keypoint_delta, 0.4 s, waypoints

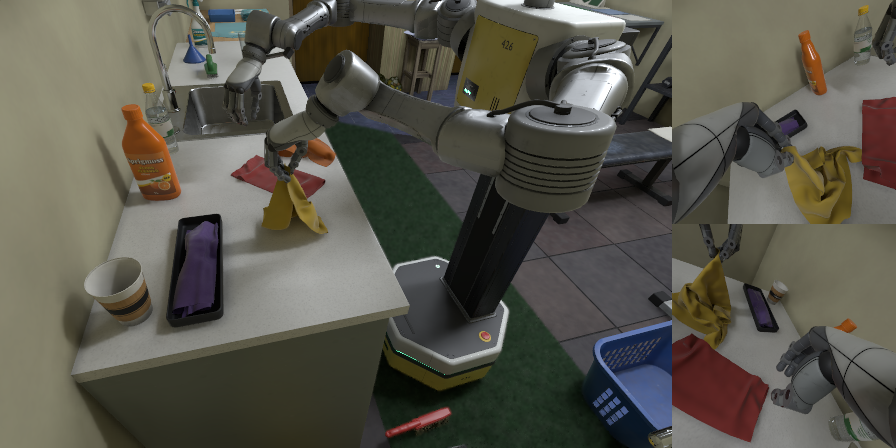R -233 422 921, -3 100 -5, -50 -5 -86, 28, tips 15 29 134, 25 73 135, 7 73 135, -11 73 131. L -91 404 633, -5 99 14, 98 2 19, 0, tips 18 -47 133, 25 -60 136, 7 -57 134, -11 -55 132. Base. Camera 1505, 2 66 75, 100 -3 0

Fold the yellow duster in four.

R500500500t500500500r500500500 L497487507501499505501499505t501485494i498512495m500504498r500501500
